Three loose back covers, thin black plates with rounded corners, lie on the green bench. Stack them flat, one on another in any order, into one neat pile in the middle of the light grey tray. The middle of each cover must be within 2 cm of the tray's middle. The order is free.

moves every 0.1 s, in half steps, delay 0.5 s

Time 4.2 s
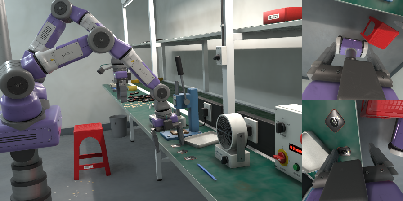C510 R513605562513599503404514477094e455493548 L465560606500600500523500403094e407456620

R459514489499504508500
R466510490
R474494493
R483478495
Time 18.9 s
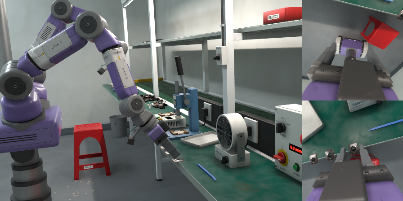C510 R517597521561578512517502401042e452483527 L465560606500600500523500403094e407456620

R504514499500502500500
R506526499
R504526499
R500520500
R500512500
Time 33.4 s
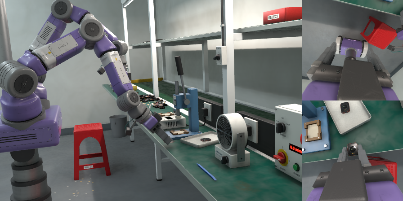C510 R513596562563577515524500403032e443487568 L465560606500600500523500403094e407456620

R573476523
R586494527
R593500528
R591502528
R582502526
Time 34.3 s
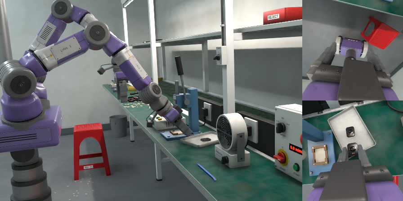C510 R536592569562577515524500403032e450489557 L465560606500600500523500403094e407456620

R503520504
R498510500
R498506500500500500509
R500504500
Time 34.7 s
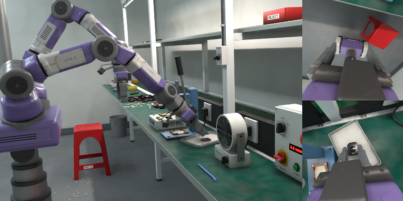C510 R550595573563576515523500403032e457501547 L465560606500600500523500403094e407456620

hold
hold
hold
hold
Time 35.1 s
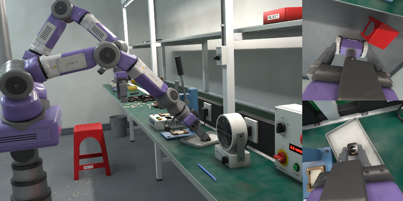C510 R551599573563576515523500403032e459506547 L465560606500600500523500403094e407456620

R496484501500500500540
R492466499500500500540
R481454495500500500538
R466450490
R451446489
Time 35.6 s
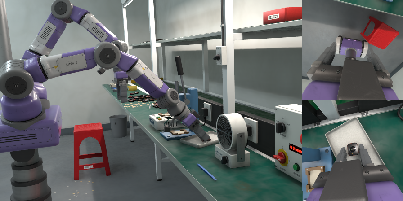C510 R551599573563577515523500403041e459507547 L465560606500600500523500403094e407456620

R438448485
R436452483500500500500
R438456485
R451462489
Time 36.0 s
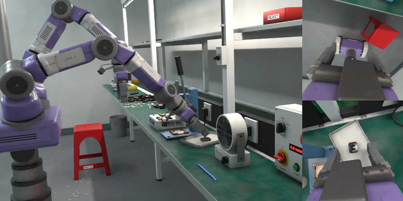C510 R548591572563576515523500403091e457500547 L465560606500600500523500403094e407456620

R464468490
R480482493
hold
hold
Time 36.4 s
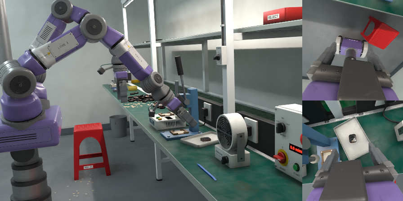C510 R535580569563576515523500403093e448483552 L465560606500600500523500403094e407456620

hold
R500500500
hold
hold
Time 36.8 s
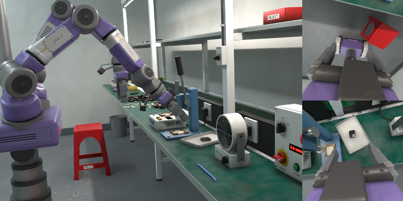C510 R528574567563576515523500403093e442474553 L465560606500600500523500403094e407456620

hold
hold
hold
hold
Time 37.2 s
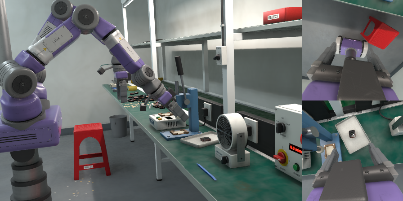C510 R528574567563576515523500403093e442474553 L465560606500600500523500403094e407456620

hold
hold
hold
hold
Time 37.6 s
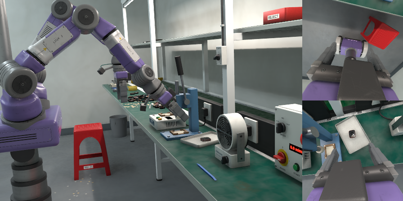C510 R528574567563576515523500403093e442474553 L465560606500600500523500403094e407456620

done
